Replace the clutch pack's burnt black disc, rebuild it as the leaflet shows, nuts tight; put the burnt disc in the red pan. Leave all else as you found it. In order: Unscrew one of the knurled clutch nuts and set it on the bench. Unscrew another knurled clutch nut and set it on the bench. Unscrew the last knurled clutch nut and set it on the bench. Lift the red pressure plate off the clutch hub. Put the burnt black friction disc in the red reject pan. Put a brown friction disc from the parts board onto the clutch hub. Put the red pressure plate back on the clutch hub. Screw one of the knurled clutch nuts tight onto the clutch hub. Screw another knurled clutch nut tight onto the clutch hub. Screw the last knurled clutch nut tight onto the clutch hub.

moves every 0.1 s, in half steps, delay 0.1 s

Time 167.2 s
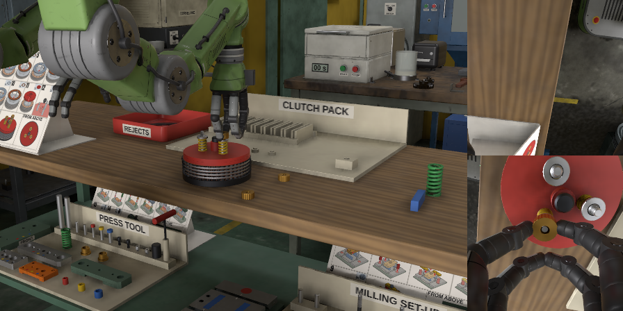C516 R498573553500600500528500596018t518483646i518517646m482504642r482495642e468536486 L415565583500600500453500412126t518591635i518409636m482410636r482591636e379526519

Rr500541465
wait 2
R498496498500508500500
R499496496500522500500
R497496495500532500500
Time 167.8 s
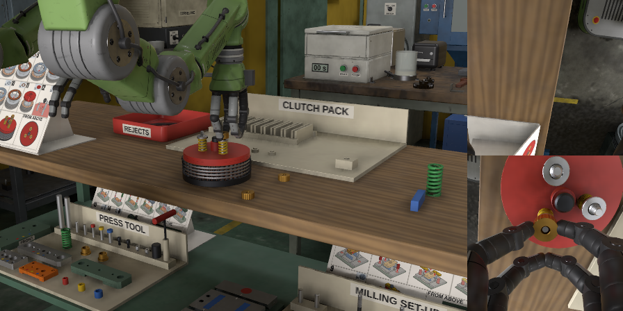C516 R498573552500600500534500594018t518484646i518518646m482504642r482495642e468536486 L415565583500600500453500412126t518591635i518409636m482410636r482591636e379526519

R497496493500536500500
R497496493500538500500
R497496493502540500500
R497496493502540500500
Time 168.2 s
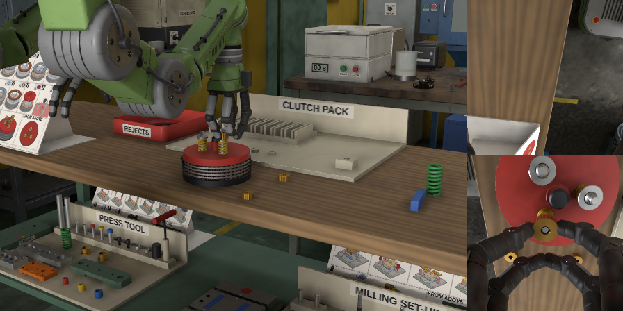C516 R497573551500600500557500582018t517484646i518518646m482504642r482495642e468538485 L415565583500600500453500412126t518591635i518409636m482410636r482591636e379526519

R497496493500540500500
R497496495500530500500
R498496498500516500500
R500496498
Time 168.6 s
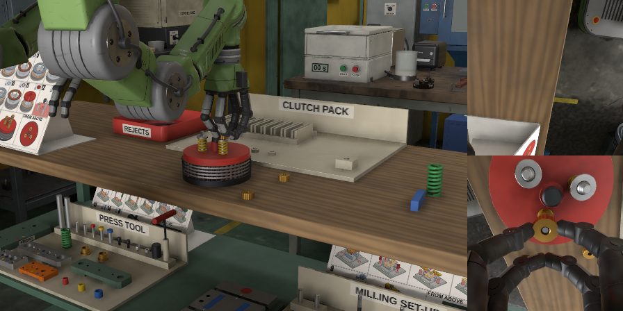C516 R496573551501600500572500570018t516484646i518518646m482504642r482495642e467538485 L415565583500600499453500412126t518591635i518409636m482410636r482591636e379526519

hold
hold
R501496496502520500500
R499494494502536500500
R499494494502544500500
